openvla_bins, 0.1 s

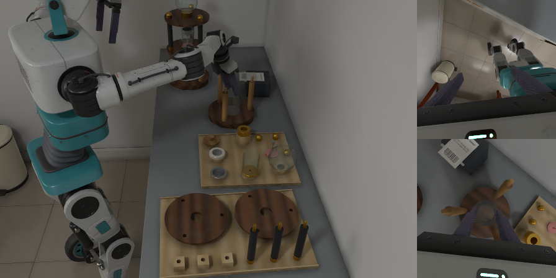R 99 -204 1610, 29 61 74, 55 52 -65, 51. L -402 -411 1526, -22 84 49, 54 53 -65, 128. Base. Camera 984, 0 -78 -63

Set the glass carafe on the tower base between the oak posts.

128 128 128 128 128 128 131 128 128 128 128 128 128 255 128 128 128
